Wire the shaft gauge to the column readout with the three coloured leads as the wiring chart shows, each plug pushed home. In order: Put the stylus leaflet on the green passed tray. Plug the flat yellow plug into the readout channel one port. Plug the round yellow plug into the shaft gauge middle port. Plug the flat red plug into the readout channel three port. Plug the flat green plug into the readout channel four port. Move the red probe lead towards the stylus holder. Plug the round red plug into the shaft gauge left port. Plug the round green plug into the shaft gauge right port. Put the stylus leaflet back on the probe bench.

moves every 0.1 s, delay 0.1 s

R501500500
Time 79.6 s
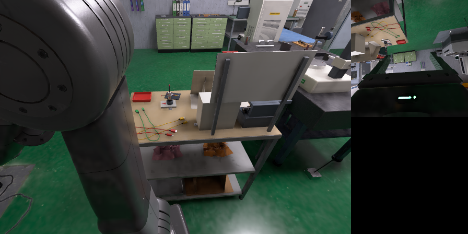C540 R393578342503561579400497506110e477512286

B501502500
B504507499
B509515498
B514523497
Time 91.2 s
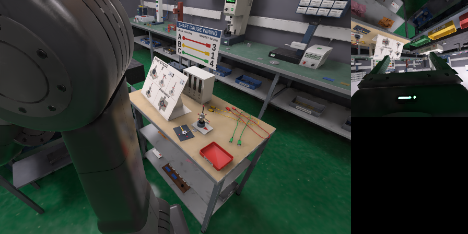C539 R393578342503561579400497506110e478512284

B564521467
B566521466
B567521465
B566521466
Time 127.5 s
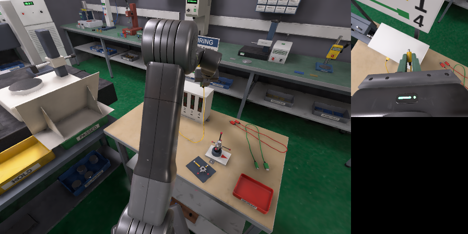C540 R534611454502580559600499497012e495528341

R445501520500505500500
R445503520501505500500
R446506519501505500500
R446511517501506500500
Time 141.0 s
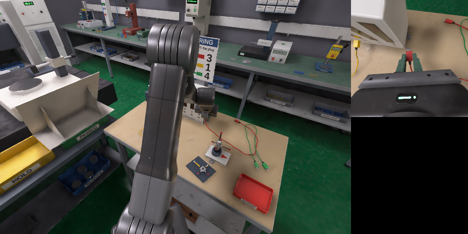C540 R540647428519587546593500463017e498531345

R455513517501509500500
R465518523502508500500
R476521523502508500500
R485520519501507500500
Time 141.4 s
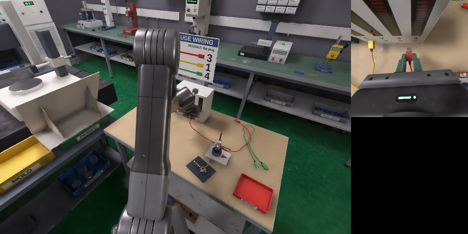C540 R522654436525586544587499451017e489534351

R492515513501505500500
R495510509502503500500
R497505504501502500500
hold
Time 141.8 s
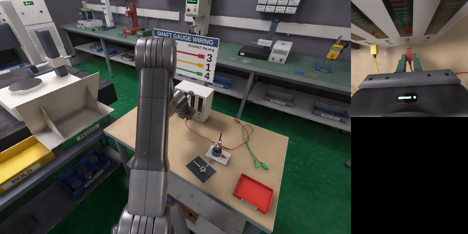C540 R519660442528586543584500445017e487540359

hold
hold
hold
hold
hold
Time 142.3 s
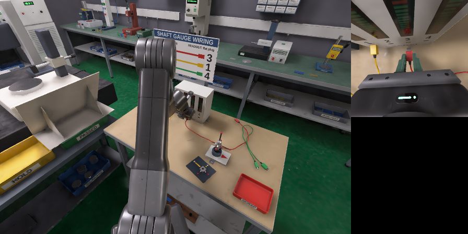C540 R519661442529586543583500445017e487541359

R500499500
R502499502
R503499503
R503499504
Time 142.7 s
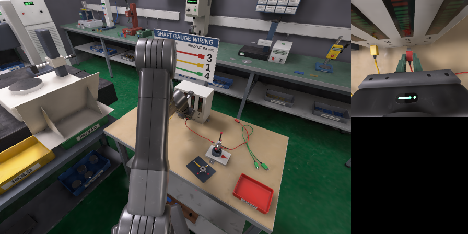C540 R519661442529586543583500445017e487541360

R502499504
R502499503
R503499503
R503499504
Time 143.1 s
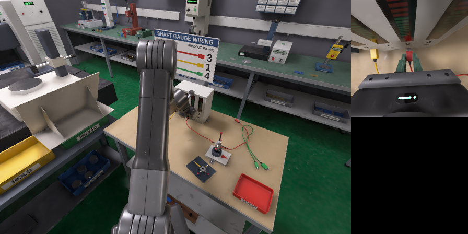C540 R520661444528586543583500445017e487542361

R503499504
R502499504
R503499504
R504499506
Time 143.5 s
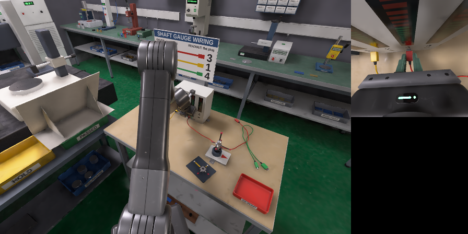C540 R521660446528586542583500445017e488543362

R504499506
R505499507
R504499506
hold
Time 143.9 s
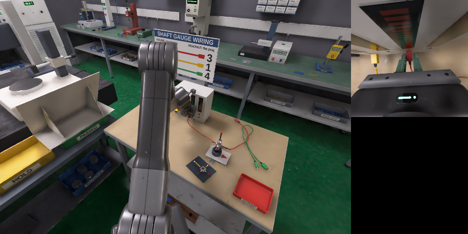C540 R522660447528586542583500445017e488544363

R504499505502500499500
hold
hold
hold
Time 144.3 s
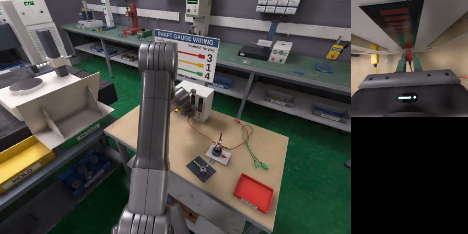C540 R523660448528586542583500445017e488544363

R501499502
R499499499
R499499498
hold
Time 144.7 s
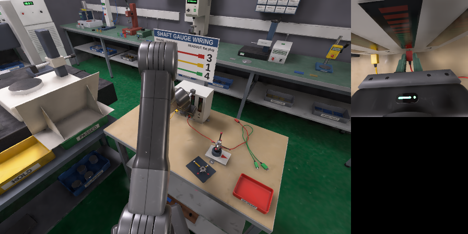C540 R522661447529586543583500445017e488544362

R500499498
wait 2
R500499499500500500517
hold
R500499499
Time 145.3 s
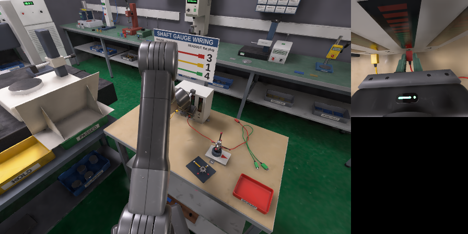C540 R522661447529585543583500445017e488543362

hold
hold
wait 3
R498492497500501500500
R497484494500503500500
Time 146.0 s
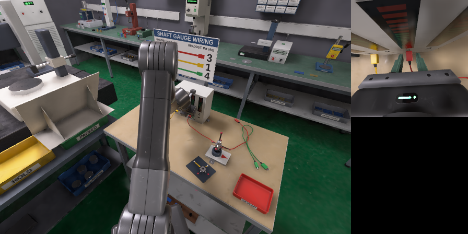C540 R522661447529585543583500445034e488544362

R495476490501505500500
R495469486501506500500
R497462480501509500500
R500458473501514500500
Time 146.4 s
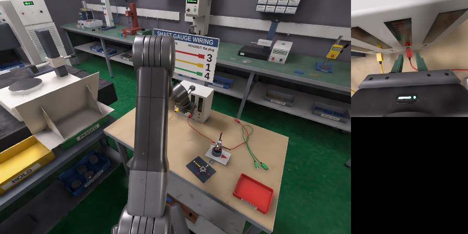C540 R521651443531585542580501439034e486537355

R510461467500519500500
R522470462498523501500
R534483463497526502500
R541493465497527501500
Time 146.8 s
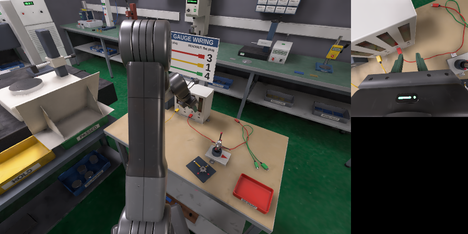C540 R525635430541585533561501421034e485528342

R546500467498528501500
R547502467499528501500
R547503466499528501500
R545502465499527500500
